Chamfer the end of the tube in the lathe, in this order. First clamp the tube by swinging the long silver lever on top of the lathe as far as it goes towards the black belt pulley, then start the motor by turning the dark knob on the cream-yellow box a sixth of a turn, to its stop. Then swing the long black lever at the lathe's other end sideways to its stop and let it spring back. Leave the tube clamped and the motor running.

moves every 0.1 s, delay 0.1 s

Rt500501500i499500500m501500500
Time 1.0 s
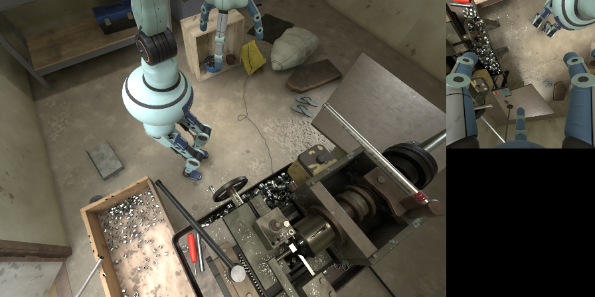C562 R502582364499600500525500597142t500418647i571541647m429541647e448540429

R502501499500503499500t500512500i490494500m510494500
R504502497501507498500
R508503493502511497500t500510499i491495499m509495499
R513504490503515496500t500507499i491495499m509495499
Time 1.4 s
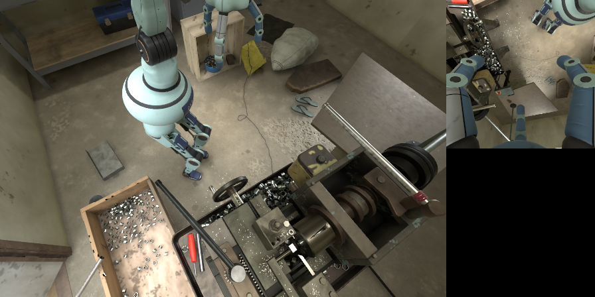C562 R503583363501600501532499595125t500429647i561535647m439535647e449540428

R518507486503517495500t500506500i490495500m510495500
R523509483502518495500t500505500i490494500m510494500
R527511480502518494500t500506500i489494500m511494500
R529512479503518494500t500507500i490494500m510494500
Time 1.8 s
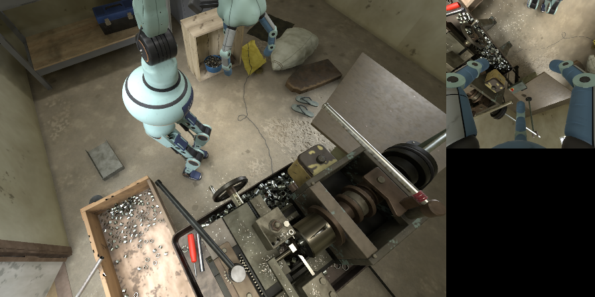C562 R512586356509600503555492583103t500437647i550529647m450529647e453541422

R529513478503518495500t500508500i490494500m510494500
R530513478502518495500t500509500i490494500m510494500
R529515479502518494500t500509500i496497500m504497500
R529517480502518494500t500509500i496497500m504497500
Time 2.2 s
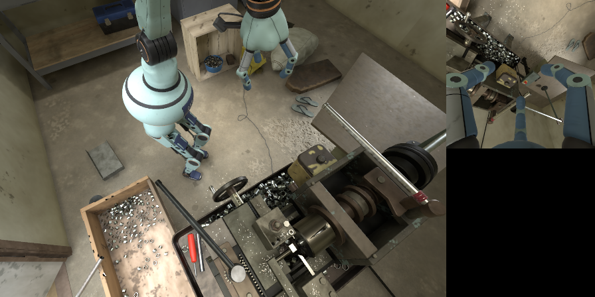C562 R525592346518598503575484565077t500447646i538522647m462522647e460544413

R528517481502518494500t500511500i497498500m503498500
R527518482503518494500t500503500i493496499m507496499
R526520482503517494500t500511498i482490495m518490495
R526522482502518495500t500504499i496498499m504498499
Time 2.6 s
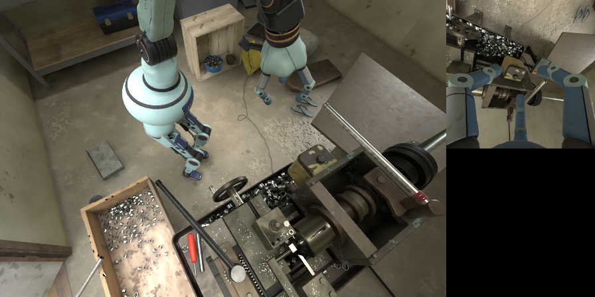C562 R538600337527596501588475541063t500457646i533519646m467519646e466547405

R526523482502518495500t500502500i505503501m495503501
R525524483502518494500t500498501
R524524485502518494500
R523525486502518494500
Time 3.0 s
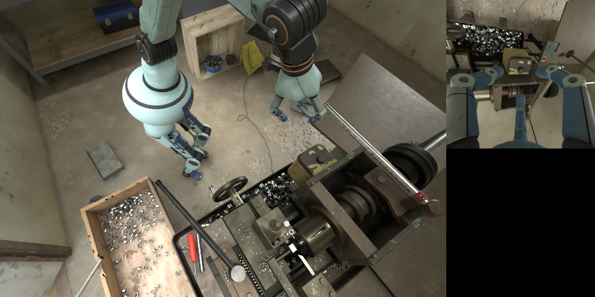C562 R549610329534594496593467515061t500460646i533519646m467519646e472551399

R520523488502517495500
R517521489503518495500
R515520491503518494500
R512517492502518494500
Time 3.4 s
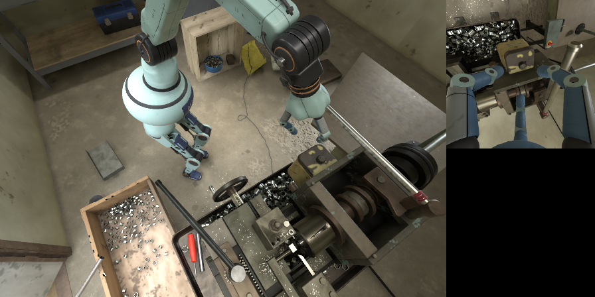C562 R558620324539592490591460488063t500460646i534520646m466520646e476555396

R509514494502516495500
R508511496501512496500
R506508497501507498500
R504505498
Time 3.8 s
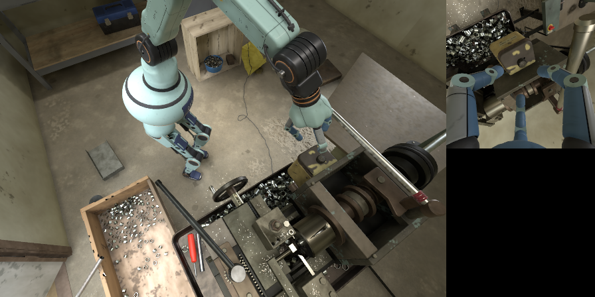C562 R562626321542589484583455468063t500460646i534520646m466520646e478556395

R502503499
hold
R500500500
hold
Rt500501500i499500500m501500500
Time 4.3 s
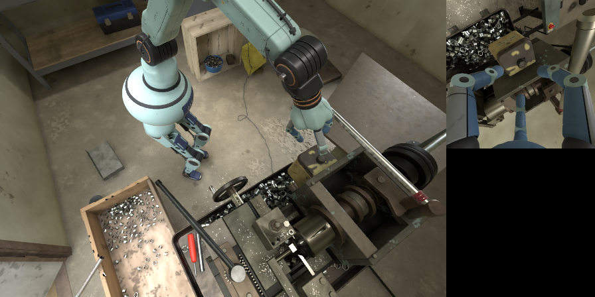C562 R563627321542589484583455467063t500460646i534520646m466520646e479557395

R502500502t500502500i497499500m503499500
R505499504t500507499i492495498m509495498
R511498509t500503500i496498500m504498500
R517498514t500499501i502501501m498501501
R522499518t500497501
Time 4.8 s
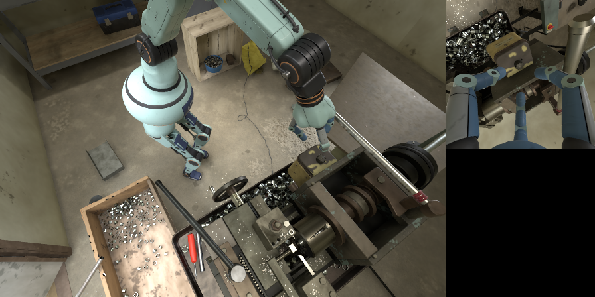C562 R565627323542589484583455467051t500465646i529517645m472517645e480557395

R525500519
R529501521i510505502
R530501522i513505502
R530500521i516506502
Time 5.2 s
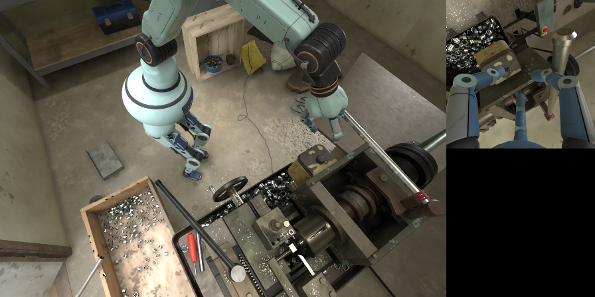C562 R575626330542589484583455467053t500462647i523516645m467519647e484559397

R529500518i517506502
R527501515i519508502
R525501512i518509502
R521501510i518509501
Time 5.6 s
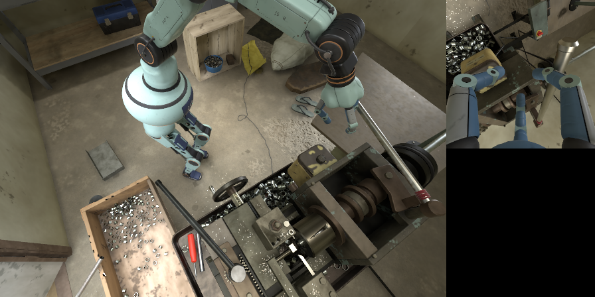C562 R587626336542589484583455467055t500462647i528516646m467519647e490562397

R517501508
R511500503i499501500
R510502502i501504500
Ri502506501
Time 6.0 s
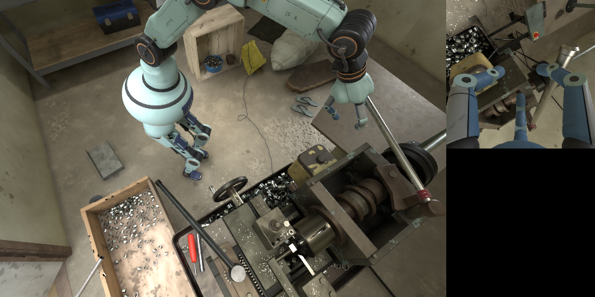C562 R593626339543589484583454467060t500462647i536515646m467519647e494566397

R507504501
Ri506510502
Ri507511502
Rt500502500i503511502m501499500
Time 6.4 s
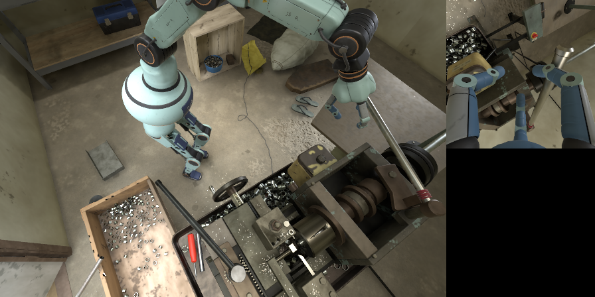C562 R594625339544589484583454468057t500462647i531512646m467519647e494566397

R503505498t500513500i490501502m511494500
R499506495i489500501
R491507488t500513500i488497500m511493500
R479505481t500506499i494497499
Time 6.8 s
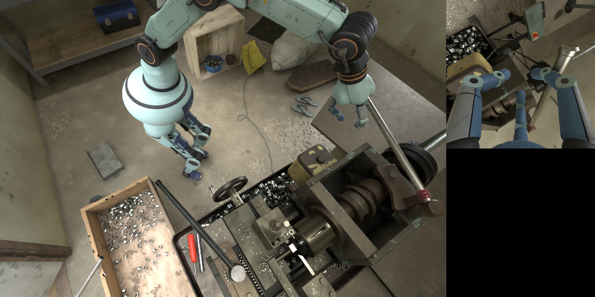C562 R593627338543589484583454467038t500474647i523513647m476514647e494566397

R470505476t500506500i495497500m505497500
R467507473t500502499i498499499m502499499
R470510473t500507498i491495496m509495496
R472513474t500501499i498499499m502499499
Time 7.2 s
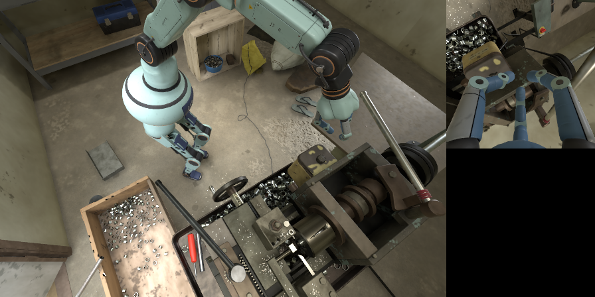C562 R581629328543589484583454467024t500480646i517510646m482510646e489563394

R478517477t500505498i493496497m508496497
R484519481t500509496i489494494m511493494
R492521486t500510496i487493493m513492493
R498521491t500495502i506503503m495503503
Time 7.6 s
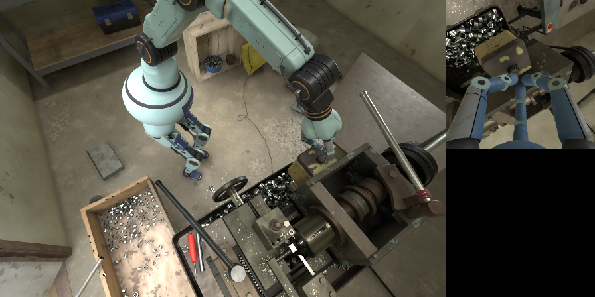C562 R572637318543589484583454467003t500488643i507504641m492504642e486563390

R502518495t500492505i510506506m491506506
R503514497t500493504
R503510498
R502506499
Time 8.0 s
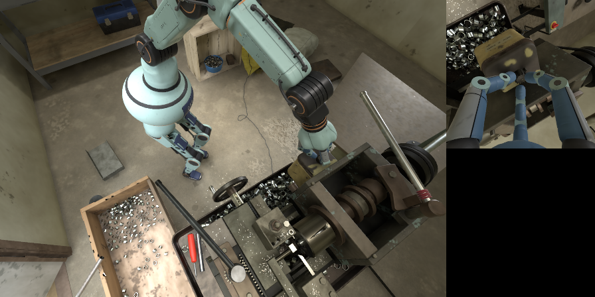C562 R572644316542589484583455467019t500482647i515509646m485508646e487566387

R501504500
hold
hold
R501502500500501500500t500500501i499500500m501499500
R501505500t500504500i496498500m505497500
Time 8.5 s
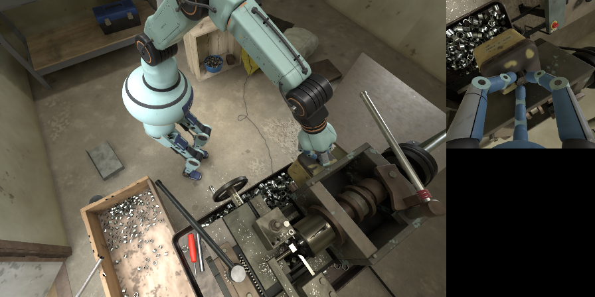C562 R573646316542589484583455467019t500483646i516509647m484509647e488567387

R501508500500502500500
R501508500500505500500t500502499i494496497m506496497
R502509501500509500500t500502499i492495496m508495495
R502509501501514501500m508494495
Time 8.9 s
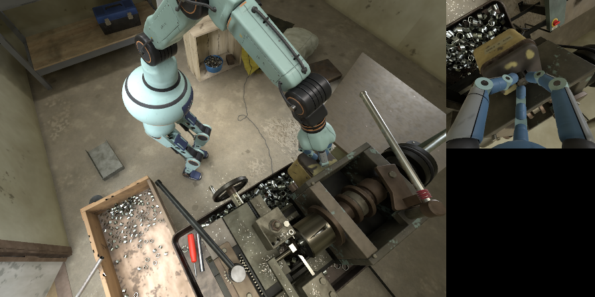C562 R573646316542589481581454464016t500487646i515509647m486509648e488566387

R502508501501517501500
R503508501501519501500m507493496
R503508501501520501500
R503508501500519501500
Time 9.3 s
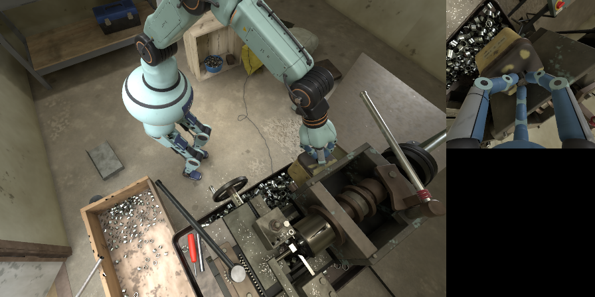C562 R573646316537589472570454446015t500487645i515509646m486510647e489565390

R503508501500519501500
R503508501501520501500
R503508501501520501500
R503508501501519501500
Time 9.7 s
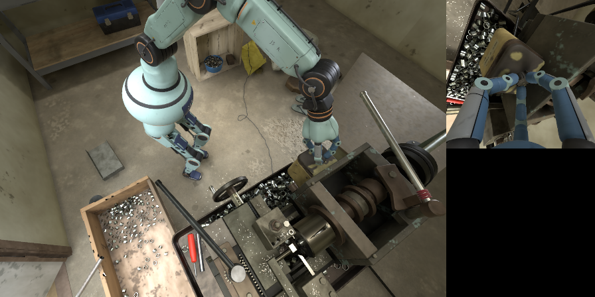C562 R573646317527589463552454428015t500487645i515510646m486510647e492566393

R503508500501520500500
R503508500501520500500
R503508500501519501500
R503508500501519501500
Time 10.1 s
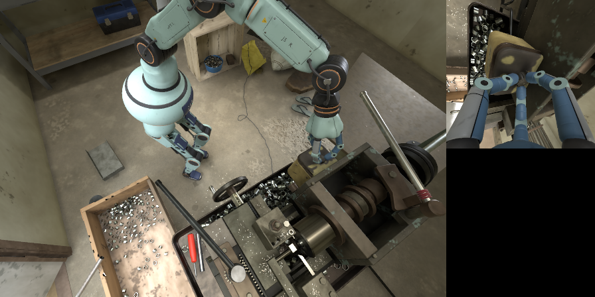C562 R574646317516589457529454416015t500488645i515510646m485510647e496569393

R503508500501520501500
R503508499500519501500
R502508499500517501500
R502508499501514500500t500499500i492496496m509493495
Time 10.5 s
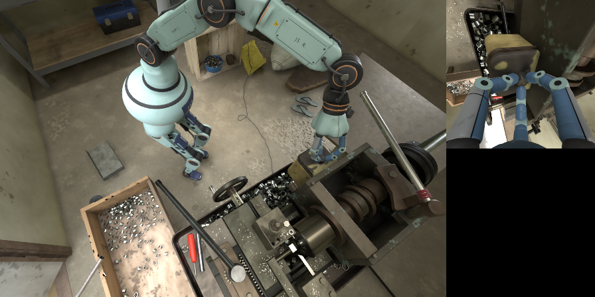C562 R574646317503589454504454411015t500487645i515509646m485510647e501575393

R502508499501510500500
R501508499501505501500i492498497m508492495
R500508499501502501500
hold
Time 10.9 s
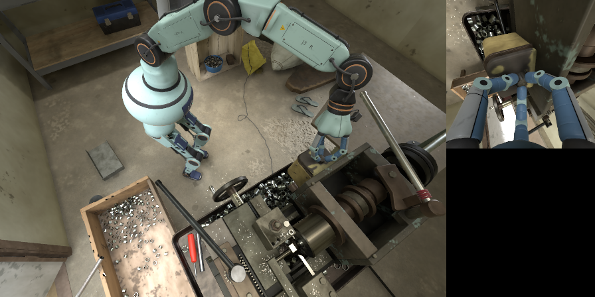C562 R575646317496589454491454412016t500487645i515508645m486511647e504579392

hold
Rt500500501i491500498m508491495
hold
Ri493500498m507492496
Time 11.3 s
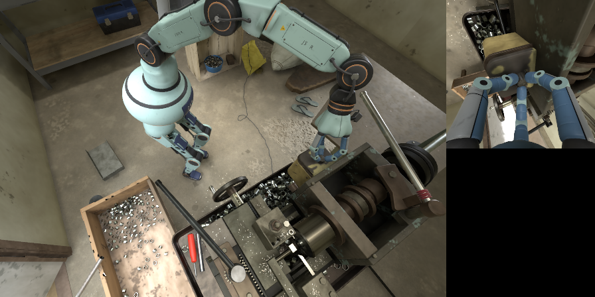C562 R575646317496589454491454412016t500487645i515508645m485511647e504579392

R500505499t500499500i497499499m503496498
R499502500i501500500m499500500
R498494502t500497500i502501500m498501500
R496486503t500495500i504502500m496502500
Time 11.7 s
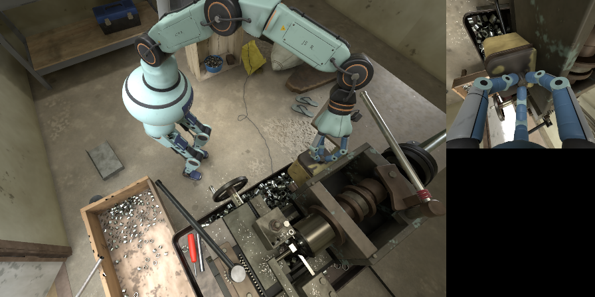C562 R574646317496589455491454411017t500487645i516509646m485511647e504579392

R490478504t500492501i504502500m495502500
R483475503t500493501i503502501m496501500
R471482499t500495501i502501501
R460492495t500497501
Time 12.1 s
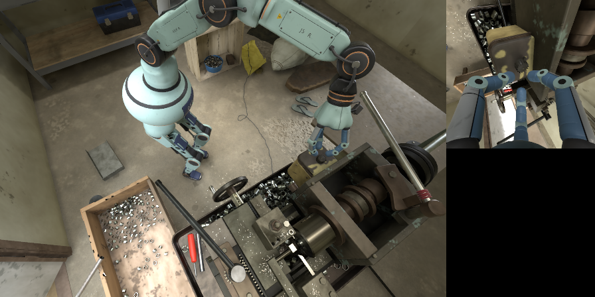C562 R570638319495589455491455411028t500479646i519511646m480513647e500573394

R452499492m499499500
R447502490
R445504490t500499500
R447505490
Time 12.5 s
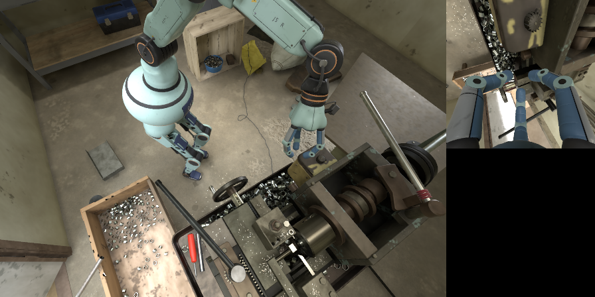C562 R550636316496589455491455411031t500477646i520512646m479512647e487560397

R446504489
R446504489
R445505489
R447505488
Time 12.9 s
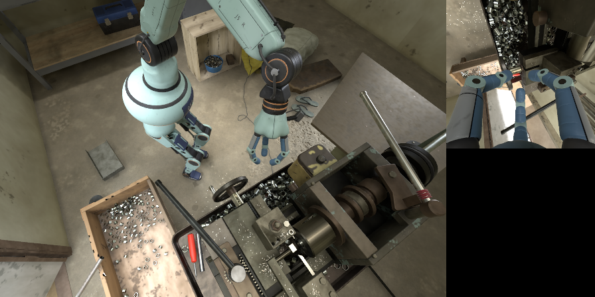C562 R526638312496589455491455411031t500476646i520512646m479512647e474552401

R447505487
R447506485
R448507483
R450508482
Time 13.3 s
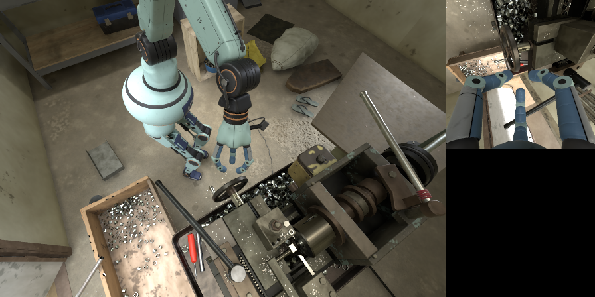C562 R502641306496589455491455411031t500476646i520512646m479512647e465548403

R456508482
R462507483
R470506485
R476505487
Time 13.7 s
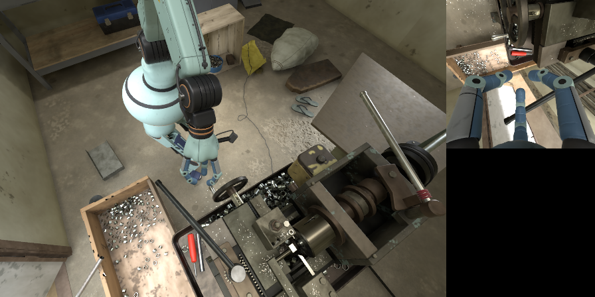C562 R482644299496589456491455411031t500476646i520512646m479512647e461547400

R483504490
R490503494499500500500
R495502497
hold
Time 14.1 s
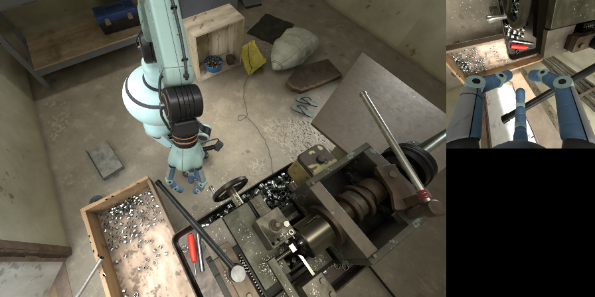C562 R474646294496589455491455411031t500476646i520512646m479512647e459548397

hold
hold
hold
hold
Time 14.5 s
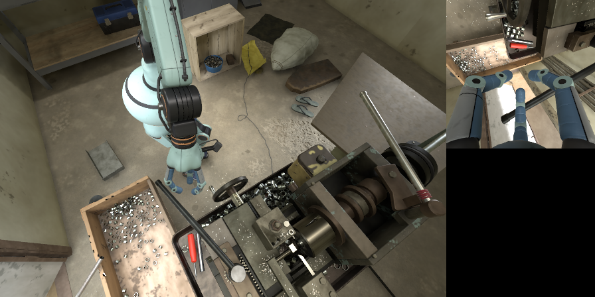C562 R474646294496589455491455411031t500476646i520512646m479512647e459548397

R497500497
R493500494
R488500489
R483500484
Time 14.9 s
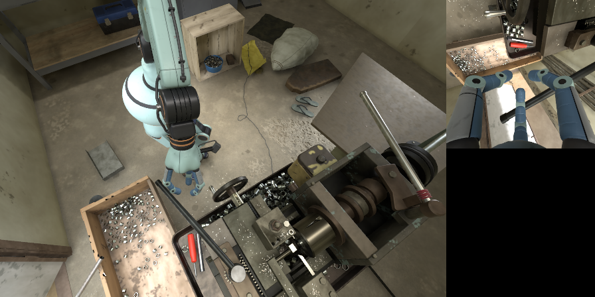C562 R472646293496589455491455411030t500476646i520512646m481510646e459548396

R479500480m496504501
R478501479m495505502
R479501480m493506503
R480500480m492507503
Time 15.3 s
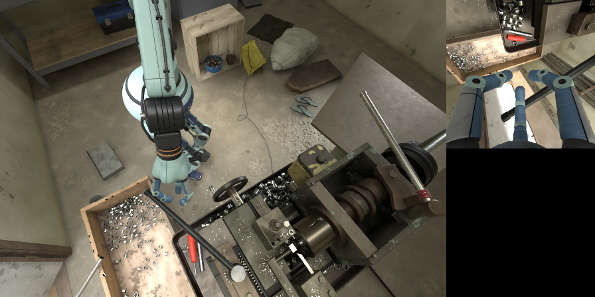C562 R465646286496589455491455411027t500476646i520512646m485508644e457550391

R482500480m490508503
R484501481m489509503
R487500483m488509504
R489500485m488510504
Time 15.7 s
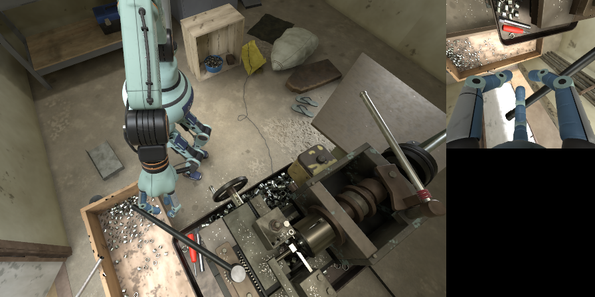C562 R458646279496589455491455411027t500476646i520512646m484508645e455553385

R491500487m487510504
R493500489m487511503
R494501490m485515504
R494502490m482517505
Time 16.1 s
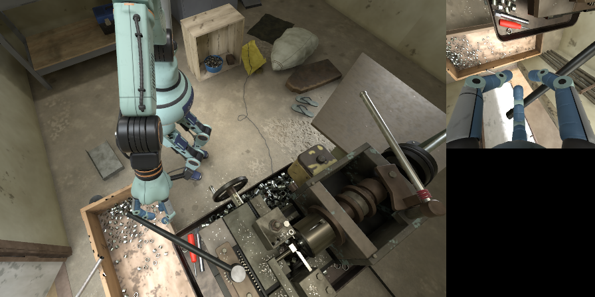C562 R455646275495589455490455411026t500476646i520512646m485503644e454554382

Rm480519506
Rm478522507
Rm477525507
Rm475527507
